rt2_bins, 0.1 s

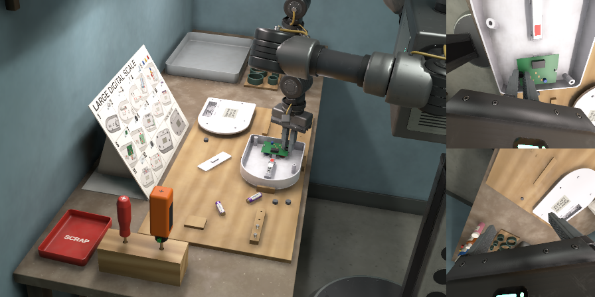R 449 -291 199, 11 -9 -99, 64 77 0, 110. L 386 -28 53, 0 0 -100, 93 -35 0, 11. Base. Camera 311 1420 936, 16 -83 -53, -98 -21 5

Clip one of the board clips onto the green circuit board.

0 128 128 128 128 128 128 0 128 128 130 128 127 128 197 128 128 128
